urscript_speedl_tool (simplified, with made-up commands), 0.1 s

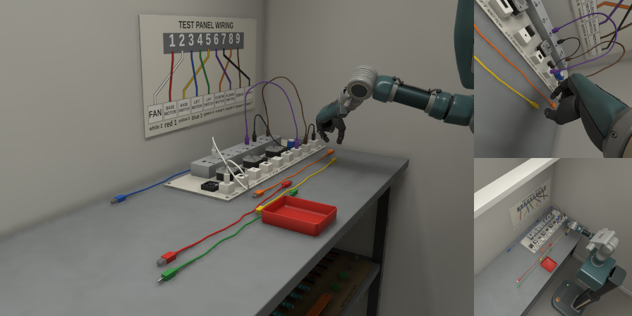R 289 321 1318, 26 90 36, -82 1 58, 12, tips 15 28 125, 15 66 126, 6 44 74, -10 40 66, -21 39 60. Base. Camera 399, 0 28 96, 100 -1 0

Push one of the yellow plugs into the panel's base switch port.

speedl(in_tool([0.016, -0.003, 0.034, 0.04, 0.08, 0.11]), a=5)
rq_move(223)
set_thumb([0.000, 0.000, 0.000])
set_index([0.000, 0.000, 0.000])
set_middle([0.000, 0.000, 0.000])
set_ring([0.000, 0.000, 0.000])
set_little([0.000, 0.000, 0.000])
set_base([0.000, 0.000, 0.00])
